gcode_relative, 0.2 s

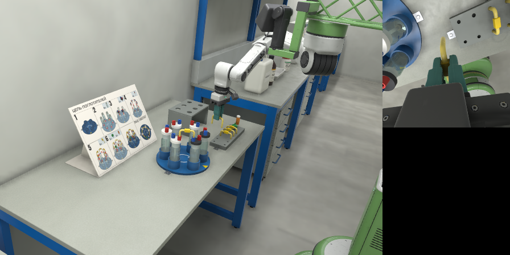R 706 35 979, 0 0 -100, -13 -99 0, 12. Base. Camera 80 1342 1583, 46 -78 -42, -83 -54 10

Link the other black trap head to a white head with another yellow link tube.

G91 G1 X6.4 Y38.9 Z26.9 A0.0 B-0.2 C-6.2 S7.6
